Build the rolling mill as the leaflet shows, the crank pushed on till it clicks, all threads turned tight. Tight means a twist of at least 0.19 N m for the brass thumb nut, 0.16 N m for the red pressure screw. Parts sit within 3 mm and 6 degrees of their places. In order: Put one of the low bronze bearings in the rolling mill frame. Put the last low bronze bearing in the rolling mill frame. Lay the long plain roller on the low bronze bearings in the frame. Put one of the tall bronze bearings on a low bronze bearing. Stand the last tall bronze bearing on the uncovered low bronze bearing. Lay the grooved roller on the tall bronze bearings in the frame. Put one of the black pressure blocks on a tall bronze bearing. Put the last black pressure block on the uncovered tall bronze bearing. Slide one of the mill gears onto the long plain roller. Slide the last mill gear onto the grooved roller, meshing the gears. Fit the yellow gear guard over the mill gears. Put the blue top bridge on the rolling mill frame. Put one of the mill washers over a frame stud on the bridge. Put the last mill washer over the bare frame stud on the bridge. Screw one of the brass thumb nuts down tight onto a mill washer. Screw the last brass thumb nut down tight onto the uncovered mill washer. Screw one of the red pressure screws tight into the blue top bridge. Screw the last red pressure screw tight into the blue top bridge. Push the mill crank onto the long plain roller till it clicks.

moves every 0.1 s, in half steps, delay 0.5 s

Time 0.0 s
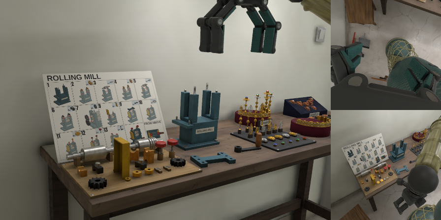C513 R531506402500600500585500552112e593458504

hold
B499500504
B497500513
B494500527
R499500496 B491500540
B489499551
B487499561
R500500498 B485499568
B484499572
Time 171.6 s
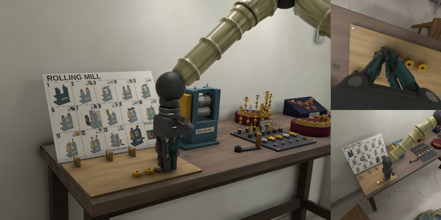C513 R504594489500600500416500445011e592461525

R500396500
R503392506500504498500
R507396517500512498500
R515404532500524500500
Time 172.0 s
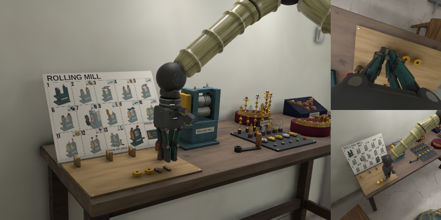C513 R504585490500600500416500445011e595458525

R522416549500534500500
R529430568500546500500e561466500
R535446581500556498500
R539460589500560498500
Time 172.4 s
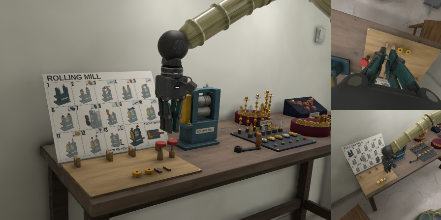C513 R505562491500600500415500447011e605450525

R539470593500564500500
R541474595502564500500
R541474595502566498500
R540474595502566498500
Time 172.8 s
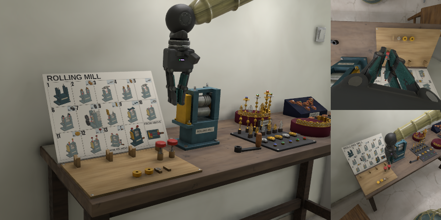C513 R510545503499600500403499474011e618442525

R540476595502566500500
R541476595502564500500
R541474595502564500500
R540474595500566500500
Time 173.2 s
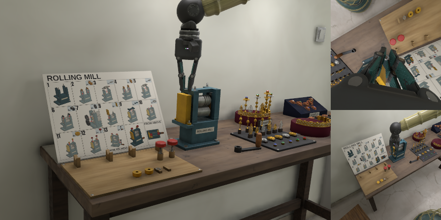C513 R520537526500600500404500528011e633438527

R540474595500566498500
R541476595502564498500
R539480591502560500500
R532494576502552500500
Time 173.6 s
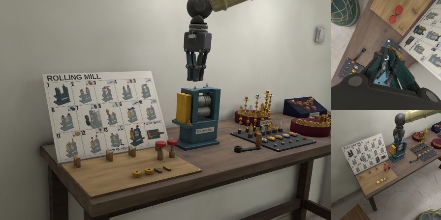C513 R528533544500600500424500565011e640436526

R526512559502542498500
R517530540502528498500
R510540525502518500500
R506540513502510500500
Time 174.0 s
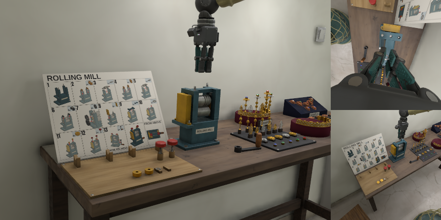C513 R537527565500600500464500593011e645434525

R503530504
R500518500
R500508498
R500504498
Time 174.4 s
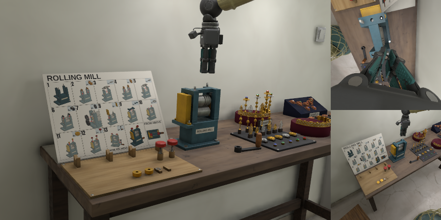C513 R542531577500600500491500600011e645434526

hold
hold
hold
hold
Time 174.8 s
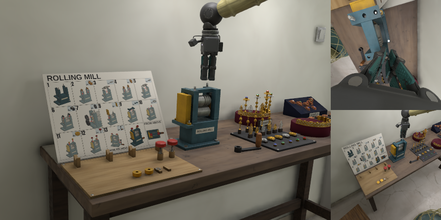C513 R543537578501600501494499600011e643436527

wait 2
R500500498
R500504498498500500500
R502508500
R502510500
R500510498
R500510498
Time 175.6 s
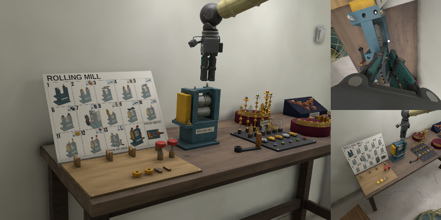C513 R543538578500600501494499600011e643436527

R500510498
R500512498
R500512500
R500508500
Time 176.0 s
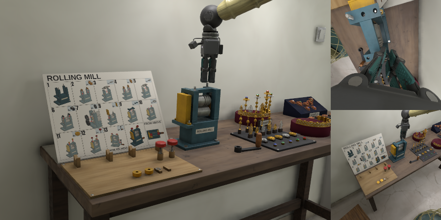C513 R543540578500600500494500600011e643437528

R500504498
R500504498
hold
hold
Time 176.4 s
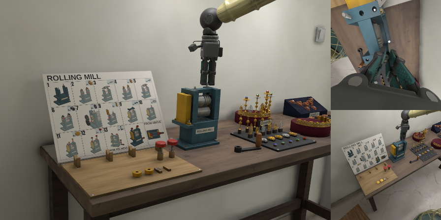C513 R543542578500600500494500600011e643438529

hold
hold
R500498498500500500510
R500498498500500500506
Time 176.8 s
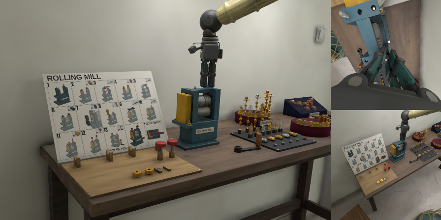C513 R543544578500600500494500600011e642438529

hold
hold
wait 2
R500486498
R500468498
